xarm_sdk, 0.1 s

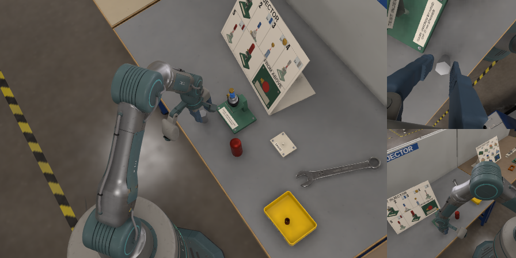R 369 403 55, 0 0 -100, -87 -49 0, 39. Base. Camera 347 -415 1680, -1 43 -90, 94 -31 -16
arm.set_servo_cartesian([368.7, 403.5, 55.0, -180.0, -0.1, -60.9])
arm.set_gripper_position(367)
base.move(0.0, 0.0, 0.0)

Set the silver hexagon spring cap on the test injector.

arm.set_servo_cartesian([370.5, 405.0, 43.4, -179.8, 0.0, -60.9])
base.move(0.1, 0.0, 0.0)
